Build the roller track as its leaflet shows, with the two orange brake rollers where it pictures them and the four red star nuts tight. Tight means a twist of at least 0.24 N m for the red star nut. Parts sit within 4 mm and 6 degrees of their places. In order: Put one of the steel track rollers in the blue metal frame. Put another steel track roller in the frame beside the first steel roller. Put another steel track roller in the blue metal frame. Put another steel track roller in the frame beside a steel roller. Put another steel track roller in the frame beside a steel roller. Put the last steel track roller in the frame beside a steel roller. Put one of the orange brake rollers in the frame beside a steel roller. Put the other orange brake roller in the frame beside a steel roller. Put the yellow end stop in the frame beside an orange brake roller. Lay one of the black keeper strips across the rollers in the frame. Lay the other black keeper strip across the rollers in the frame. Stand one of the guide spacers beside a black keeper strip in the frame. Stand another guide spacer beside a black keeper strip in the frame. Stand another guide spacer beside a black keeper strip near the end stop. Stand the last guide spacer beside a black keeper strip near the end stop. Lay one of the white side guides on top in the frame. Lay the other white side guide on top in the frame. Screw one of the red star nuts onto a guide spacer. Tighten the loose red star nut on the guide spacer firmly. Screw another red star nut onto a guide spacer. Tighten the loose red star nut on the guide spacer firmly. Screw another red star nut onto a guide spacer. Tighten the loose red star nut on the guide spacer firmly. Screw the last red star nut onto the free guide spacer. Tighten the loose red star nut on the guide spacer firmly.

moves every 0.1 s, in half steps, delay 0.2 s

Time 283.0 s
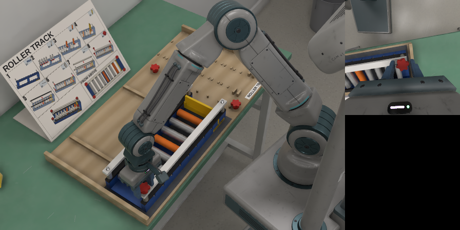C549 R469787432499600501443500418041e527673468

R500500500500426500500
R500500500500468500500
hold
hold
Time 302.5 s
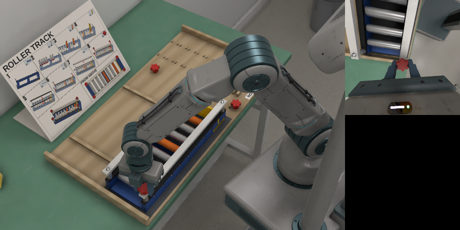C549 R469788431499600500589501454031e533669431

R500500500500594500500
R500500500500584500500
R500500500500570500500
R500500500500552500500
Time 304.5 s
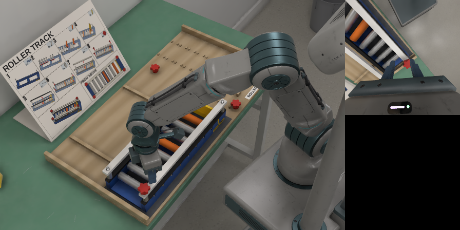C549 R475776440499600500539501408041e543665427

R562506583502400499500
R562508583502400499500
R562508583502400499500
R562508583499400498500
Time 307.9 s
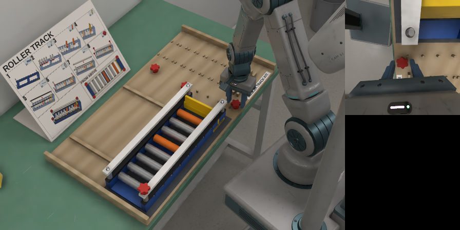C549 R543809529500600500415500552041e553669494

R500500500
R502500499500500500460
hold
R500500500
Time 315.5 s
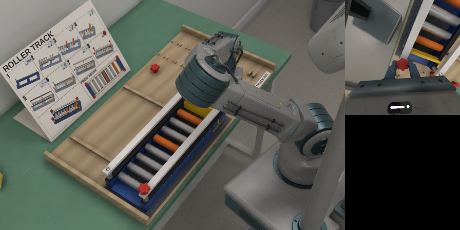C549 R530787515500600500401500517036e509689439

hold
R500500500500474500500
R500500500500430500500
R500498500500394500500
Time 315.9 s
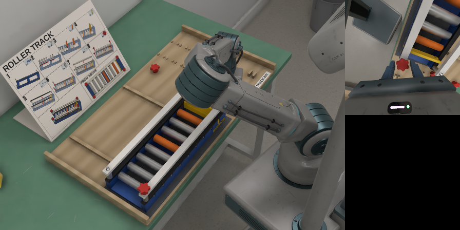C549 R530787515500600501402500518041e509689439

R501498502500380500500
R500500500500378500500
R500500500500380500500
R502498499500380500500
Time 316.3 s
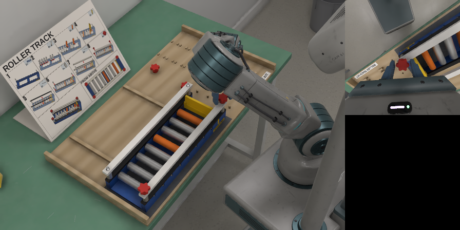C549 R530787515500600500414500448041e516681442

R500498500500378500500
R500500500500378500500
R500500500500380500500e550468532
R500500500500380500500
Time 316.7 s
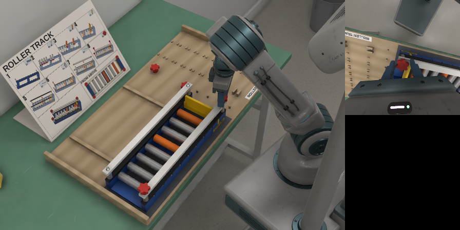C549 R530787515500600500481500402041e528671448

R500498500500380500500
R501498502500380500500
R501500502500380500500
R500500500500378500500
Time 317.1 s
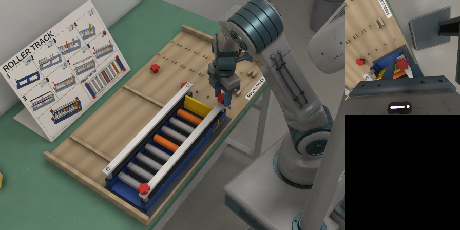C549 R530787515500600501560501420041e538664455

R500500500500378500500
R500498500500380500500e528492519
R500500500500380500500
R499500498500380500500
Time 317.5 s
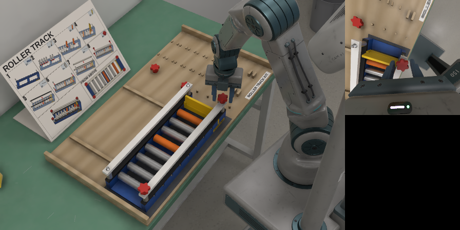C549 R530787515499600501600501491041e547661461

R500500500500380500500
R503500500499380498500
R500500500500378500500
R500500500500378500500
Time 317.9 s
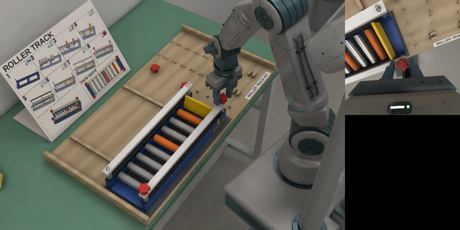C549 R530787515499600501573500568041e552659465

R500498500500380500500
R500500500500380500500
R500500500500380500500e511498507
R500500500500378500500
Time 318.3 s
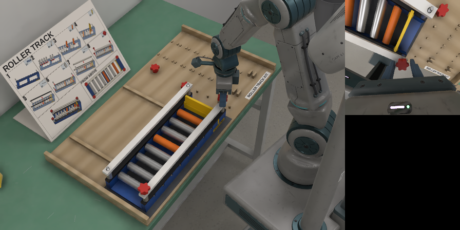C549 R530787515500600500509500600041e556659468

R500498500500378500500
R500500500500378500500
R500500500500380500500
R500500500500404500500
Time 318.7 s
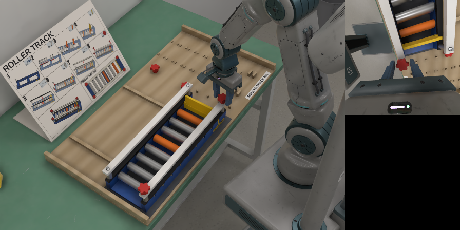C549 R530787515500600500425500566041e559658470

R500500500500448500500
hold
R500500500
hold
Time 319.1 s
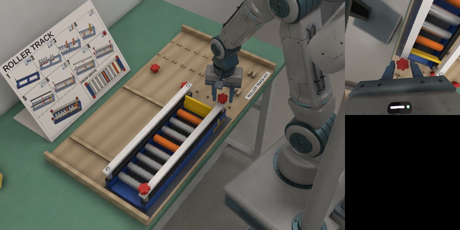C549 R530787515500600501401500517041e561658472

R500500500500502500460
R500500500
hold
hold
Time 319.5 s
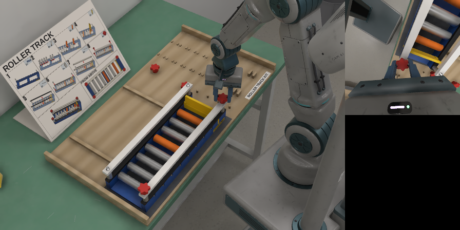C549 R530787515500600501402500518032e561658472

R500500500500508500500
R500500500500546500500
R500500500500590500500
R500500500500614500500
R500500500500620500500e483502485
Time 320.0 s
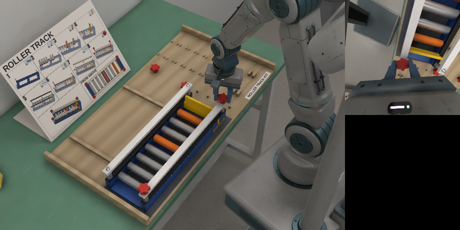C549 R530787515500600501404500529031e560658471

R500500500500622500500
R500500500500622500500
R500500500500622500500
R500500500500622500500
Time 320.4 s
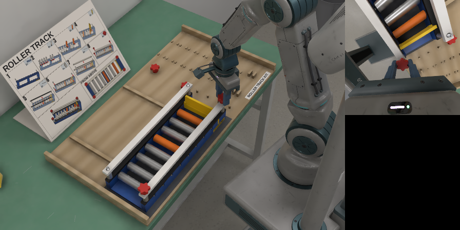C549 R530787515500600500464500593031e558659469

R500500500500620500500
R500500500500620500500e478504484
R498500501500622500500
R500500503502622499500
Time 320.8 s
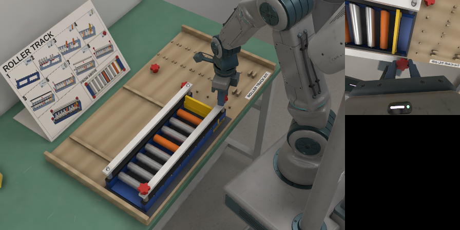C549 R530787515500600500536500593031e555659467

R500500503500620500500
R501500502500620500500
R501500502502622499500
R501500502500622500500e465512474
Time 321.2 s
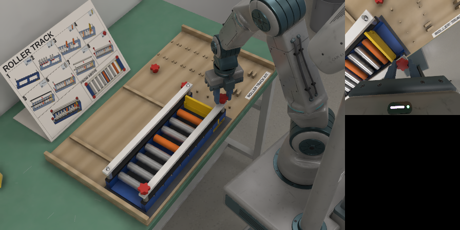C549 R530787515499600500593501536031e550660464

R501500502500622500500
R501500502499620498500
R501500502499622498500
R501500502499622498500
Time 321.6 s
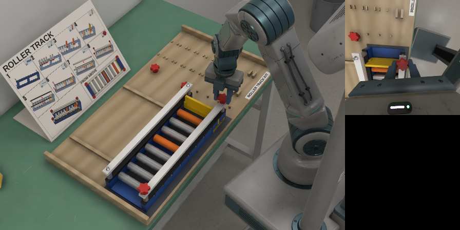C549 R530787515499600500584501446031e544662459

R501500502499622498500
R501500502499620498500e442534464
R503500500499620498500
R503500500499620498500
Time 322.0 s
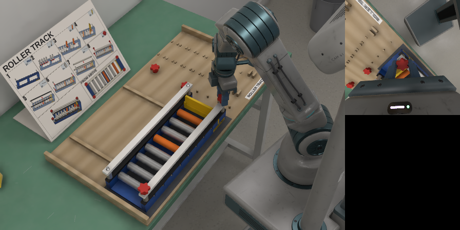C549 R530787515499600500515501401031e536666453

R503500500499622498500
R503500500499622498500
R503500500500622500500
R502500499500620500500
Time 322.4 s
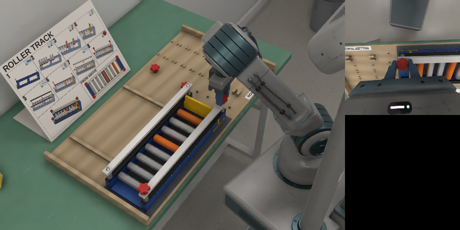C549 R530787515500600501437500422031e524673446

R502500499500620500500e445560474
R502500499500614500500
R500500500500576500500
hold
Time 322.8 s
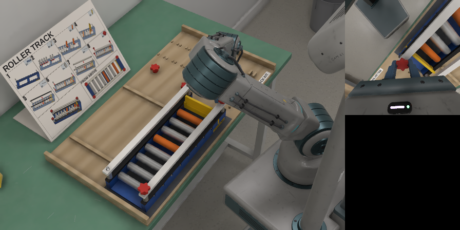C549 R530787515500600501400500494031e513684440

hold
hold
R500500500498500501515
R500500500498500501510
hold
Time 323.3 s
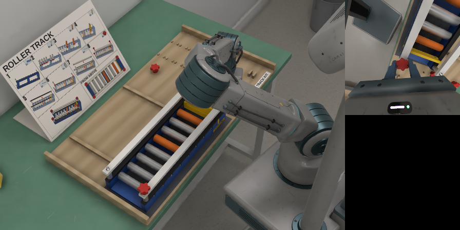C549 R530787515500600501402500517031e509689438

R500500500500500500500
hold
hold
R500500500500474500500
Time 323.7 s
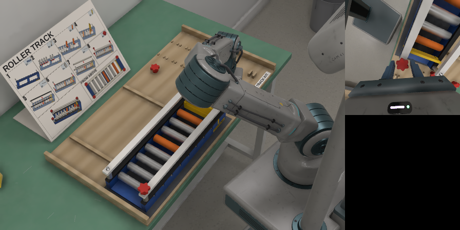C549 R530787515500600501402500517041e509689439

R500500500500430500500
R502500499500394500500
R503500500500382500500
R500500500500380500500
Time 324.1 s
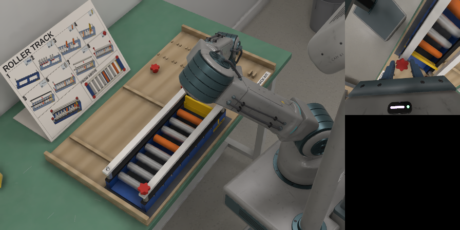C549 R530787515500600501401500488041e512686439

R500498500500378500500
R501498502500378500500e552454531
R501498502500378500500
R500500500500380500500
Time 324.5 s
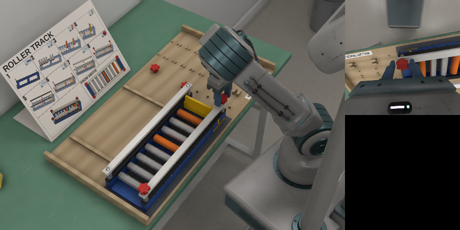C549 R530787515500600501443500418041e522675445

R500500500500380500500
R502500499500380500500
R500500500500378500500
R500500500500380500500
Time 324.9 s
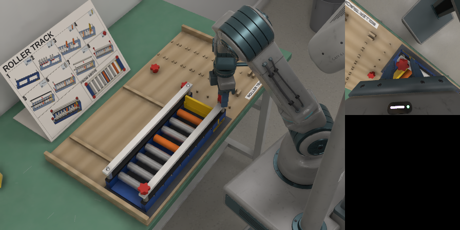C549 R530787515500600501522501403041e533667452

R500498500500380500500
R500498500500380500500
R500500500500378500500e530490522
R500500500499380498500
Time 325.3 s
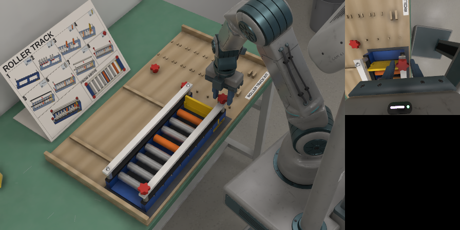C549 R530787515499600501587501451041e543662458

R500500500499380498500
R500500500500380500500
R501500502500378500500
R500500500500378500500
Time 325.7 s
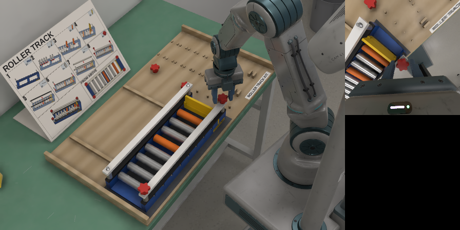C549 R530787515500600500595500532041e549660463

R500500500500380500500
R500500500500380500500
R500500500500380500500e515498509
R500500500500378500500
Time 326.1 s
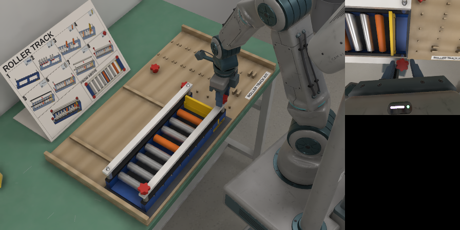C549 R530787515500600501549500587041e554659467

R500500500500378500500
R500500500500380500500
R500500500500380500500
R500500500500380500500
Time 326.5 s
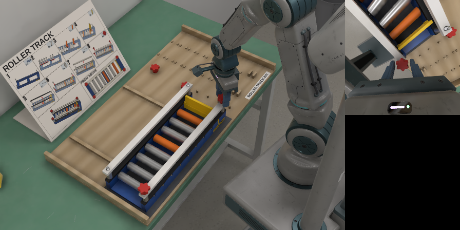C549 R530787515500600501458499591041e557659469

R502500499500378500500
R500500500500404500500
R500500500500448500500
hold
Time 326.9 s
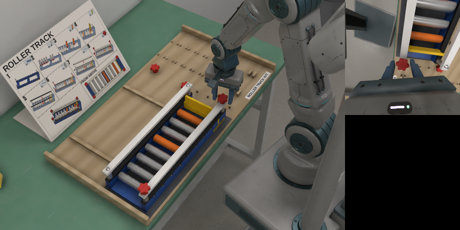C549 R530787515500600501405499530041e560658471

hold
hold
R500500500500500500460
hold
hold
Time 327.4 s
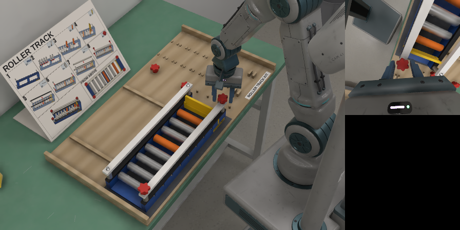C549 R530787515500600501402500517041e561658472

hold
R500500500500526500500
R500500500500570500500e487500490
R500500500500606500500
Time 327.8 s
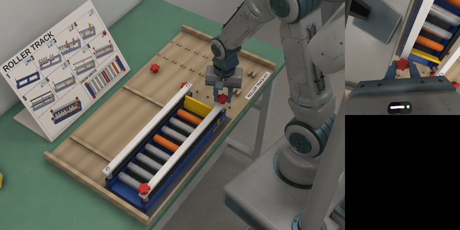C549 R530787515500600501401500517031e561658472

R500500500500620500500
R500500500500622500500
R500500500500622500500
R500500500500620500500
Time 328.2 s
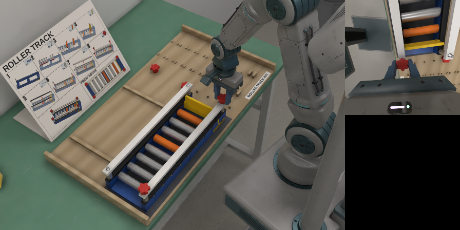C549 R530787515500600501429499571031e559659470

R500500500500620500500
R498500501500622500500e481504485
R498500501500622500500
R498500501500622500500
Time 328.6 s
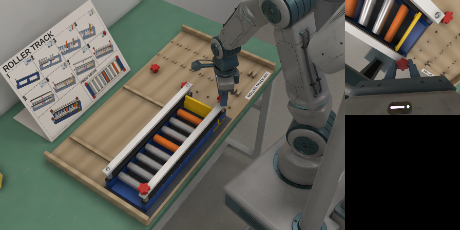C549 R530787515500600501505499600031e556659468

R498500501500620500500
R500500503500620500500e474504482
R500500503500622500500
R500500503500622500500
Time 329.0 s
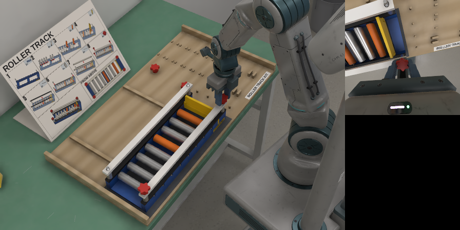C549 R530788515500600500578500563031e552660465

R500500503500622500500
R500500503500622500500e465512474
R501500502500622500500
R501500502500620500500
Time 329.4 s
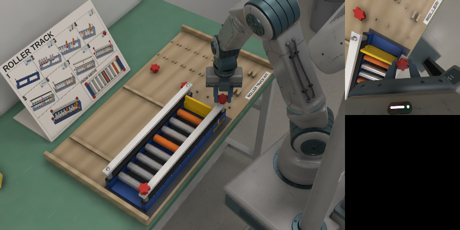C549 R530788515500600500600500495031e547661461

R501500502500620500500
R501500502500622500500e449524466
R501500502500622500500
R501500502500622500500
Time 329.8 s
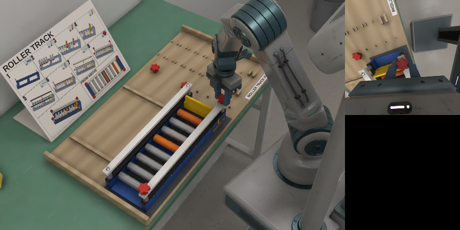C549 R530788515499600500555500416031e539664456

R501500502500620500500
R503500500499620498500
R503500500499622498500
R503500500499622498500e437556465
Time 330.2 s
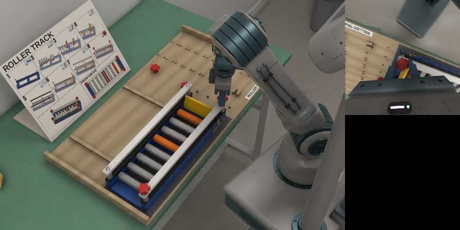C549 R530788515499600500474500403031e528670449

R503500500499622498500
R503500500499620498500
R502500499499620498500
R502500499499596498500
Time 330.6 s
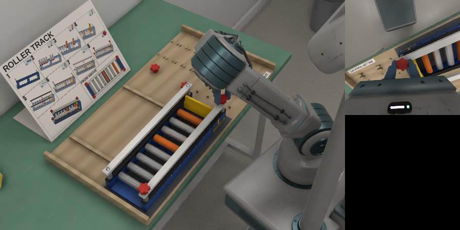C549 R530788515499600501416500445031e517680442

R500500500499552498500
hold
hold
hold
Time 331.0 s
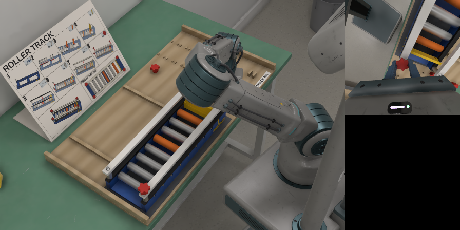C549 R530788515500600501401499517031e510689439

R500500500499500498514
R500500500500500500510
hold
hold
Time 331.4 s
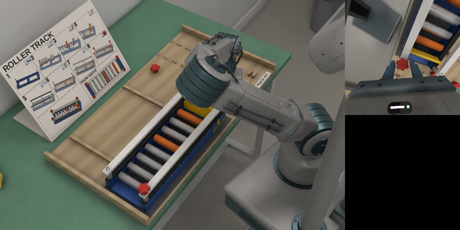C549 R530788515500600501402500517040e509689439

hold
hold
hold
hold
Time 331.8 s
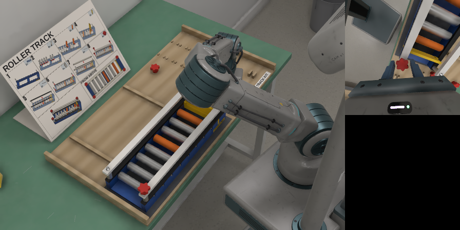C549 R530788515500600501401499517041e509689439

R500500500499476498500
R502500499499430498500
R500498500500394500500
R501498502498380501500
R500498500500380500500e549450528
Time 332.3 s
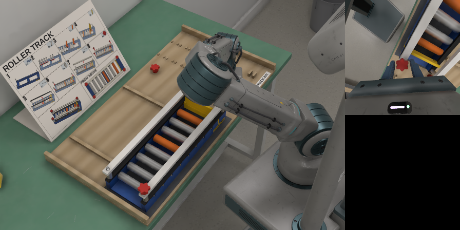C549 R530788515500600500400500507041e511686440

R500500500500380500500
R502500499500378500500
R501500502500378500500
R501500502500380500500
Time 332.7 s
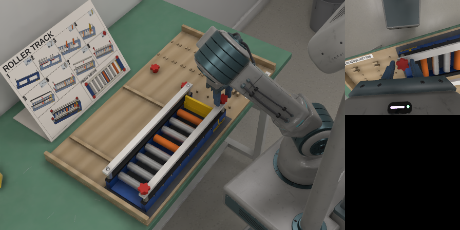C549 R530788515500600500434500425041e521676445

R500500500500380500500
R499498498498380501500
R500498500498378501500e547474532
R500500500500378500500
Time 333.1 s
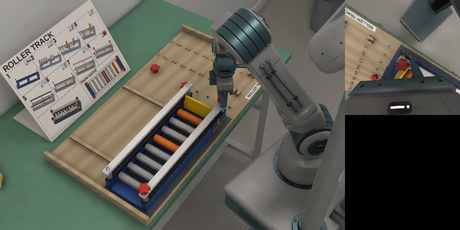C549 R530788515500600501512501401041e533667452

R500500500500380500500
R500500500500380500500
R501500502500380500500
R500500500500380500500
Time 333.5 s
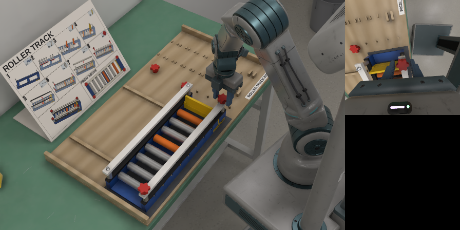C549 R530788515500600500582500443041e542663458

R500500500500380500500
R500500500500378500500e523494517
R500500500500378500500
R499500498500380500500
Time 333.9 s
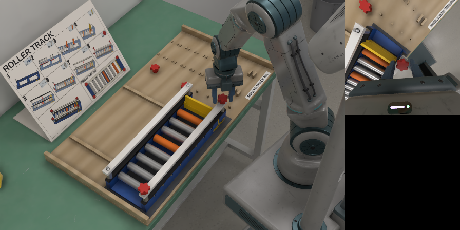C549 R530788515500600501599500512041e549660463

R500500500500380500500
R503498500500380500500
R500498500500378500500
R500500500500380500500
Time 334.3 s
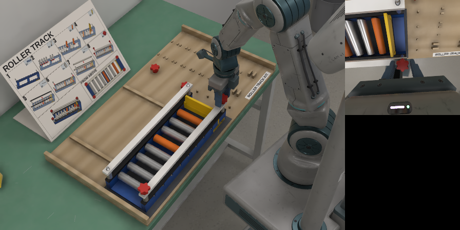C549 R530788515499600501549500587041e554659467

R500500500500380500500
R500500500500380500500e509500508
R500500500500378500500
R499500498500378500500
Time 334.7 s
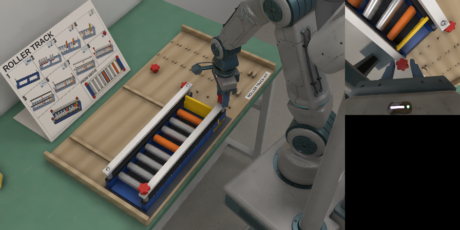C549 R530788515499600501468499595041e558659470

R500500500500378500500
R503500500500404500500
R500500500500448500500
R500500500
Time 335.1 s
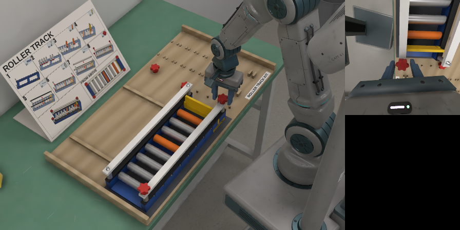C549 R530788515500600501413499549041e560658472

hold
hold
R500500500500502500460
hold
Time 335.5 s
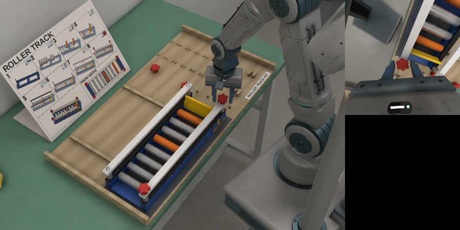C549 R530788515500600501401500517041e561658472

hold
hold
R500500500500524500500
R500500500500568500500
